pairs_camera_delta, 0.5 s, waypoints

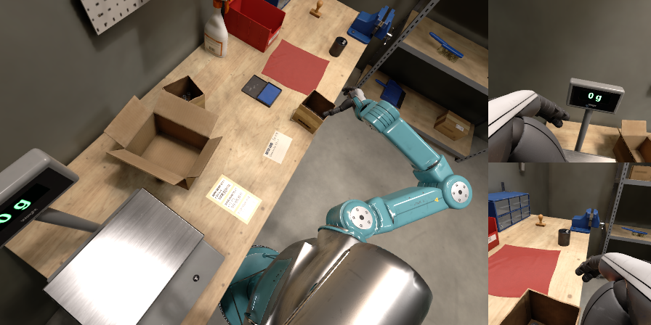R 324 -217 827, -56 -5 83, 64 -67 39, 96, tips 15 -26 115, 21 119 115, 4 120 117. L -179 240 225, 10 -41 91, 98 22 -1, 96, tips 15 12 123, 21 -106 124, 4 -106 125. Camera 1678, 15 -38 -91

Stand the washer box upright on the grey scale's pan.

R: position x=-25 y=+4 z=+44 thumb thumb_x=+0 thumb_y=+3 thumb_z=+2 index index_x=+0 index_y=-3 index_z=+3 middle middle_x=+0 middle_y=-4 middle_z=+3 | L: position x=+0 y=+0 z=+0
